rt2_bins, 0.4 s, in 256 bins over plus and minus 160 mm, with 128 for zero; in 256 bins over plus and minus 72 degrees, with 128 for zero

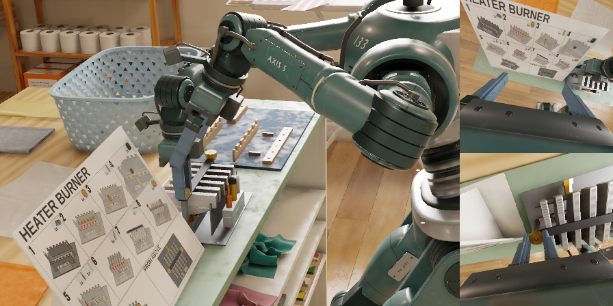R 469 104 112, 0 1 -100, -11 -99 -1, 24. L 386 336 313, 47 -3 -88, -7 -100 -1, 110. Base. Camera 88 1441 792, 19 -90 -40, -98 -18 -5

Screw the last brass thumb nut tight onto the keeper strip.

0 128 128 128 127 129 43 255 128 128 128 128 128 128 0 128 128 128
